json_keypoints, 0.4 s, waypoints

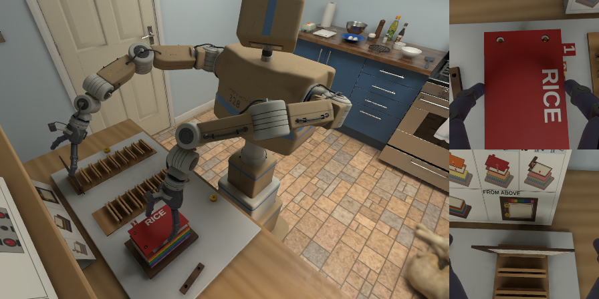R 699 -369 150, 67 0 -75, 0 -100 0, 126, tips 0 -92 134, 0 91 135. L 587 83 124, 48 0 -88, 0 -100 0, 98, tips 0 58 146, 0 -56 147. Base. Camera 743 479 786, -55 -50 -67, -70 72 4
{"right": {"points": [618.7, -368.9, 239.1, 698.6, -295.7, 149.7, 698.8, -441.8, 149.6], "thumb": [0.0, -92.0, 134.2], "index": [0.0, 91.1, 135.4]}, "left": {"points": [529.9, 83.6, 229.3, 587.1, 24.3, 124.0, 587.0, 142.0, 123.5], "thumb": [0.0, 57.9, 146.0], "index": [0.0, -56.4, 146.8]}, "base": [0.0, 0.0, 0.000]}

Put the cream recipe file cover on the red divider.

{"right": {"points": [618.6, -368.1, 205.0, 699.3, -295.7, 115.6, 698.1, -441.8, 115.7], "thumb": [0.0, -91.9, 134.2], "index": [0.0, 90.6, 135.6]}, "left": {"points": [529.9, 83.6, 217.3, 587.1, 31.7, 112.0, 587.0, 134.6, 111.5], "thumb": [0.0, 52.2, 146.5], "index": [0.0, -47.9, 147.7]}, "base": [0.1, 0.4, 0.000]}
